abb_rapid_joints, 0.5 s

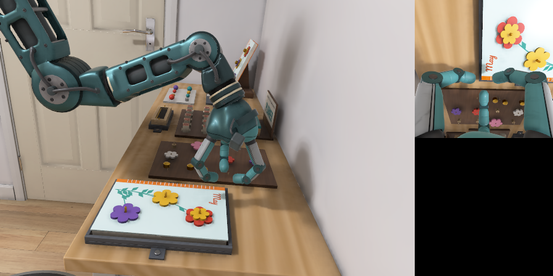R joints 9 19 96 -17 -79 -155, 530 -104 57, 0 0 -100, -81 59 0, 35, tips 0 -25 136, 22 13 136, -23 13 137. Torso joints 684. Camera 407 -625 371, 14 91 -40, 99 -12 9
MoveAbsJ [8.9,19.4,95.7,-17.4,-78.9,-155.4], vmax, fine, tool0;
g_MoveTo 34.7;
Set_thumb [0.0,-25.4,136.2];
Set_index [22.1,12.8,136.4];
Set_middle [-22.6,13.0,136.6];
Set_torso [684.1];

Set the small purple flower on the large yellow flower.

MoveAbsJ [-3.5,30.1,77.3,-23.7,-75.0,-143.2], vmax, fine, tool0;
g_MoveTo 34.9;
Set_thumb [0.0,-24.9,136.2];
Set_index [22.4,12.6,136.3];
Set_middle [-22.6,13.2,136.5];
